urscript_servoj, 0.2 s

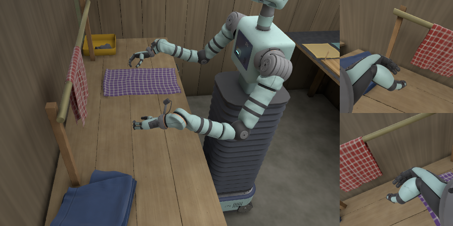R joints 23 19 5 92 53 -58 73, 600 -235 1089, 46 77 -44, 84 -54 -7, 29, tips 12 19 104, 18 60 105, 3 60 105. L joints 22 21 3 91 54 -56 74, 599 236 1085, 45 -77 -44, -84 -53 7, 29, tips 13 -19 104, 18 -60 105, 4 -60 105. Torso joints 400. Base. Camera 618 1116 1893, -13 -74 -66, -99 15 4
servoj([0.3976, 0.3238, 0.0809, 1.5991, 0.9224, -1.0134, 1.2793]) # right
rq_move(164) # right
set_thumb([0.012, 0.019, 0.104]) # right
set_index([0.018, 0.060, 0.105]) # right
set_middle([0.003, 0.060, 0.105]) # right
servoj([0.3901, 0.3612, 0.0455, 1.5932, 0.9364, -0.9825, 1.2969]) # left
rq_move(164) # left
set_thumb([0.013, -0.019, 0.104]) # left
set_index([0.018, -0.060, 0.105]) # left
set_middle([0.004, -0.060, 0.105]) # left
set_torso([0.400])
set_base([0.000, 0.000, 0.0000])

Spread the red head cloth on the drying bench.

servoj([0.4515, 0.3249, 0.0796, 1.5007, 0.9215, -0.8710, 1.1645]) # right
servoj([0.4493, 0.3594, 0.0414, 1.4902, 0.9388, -0.8443, 1.1789]) # left
set_thumb([0.013, -0.018, 0.104]) # left
set_base([0.000, 0.000, -0.0001])
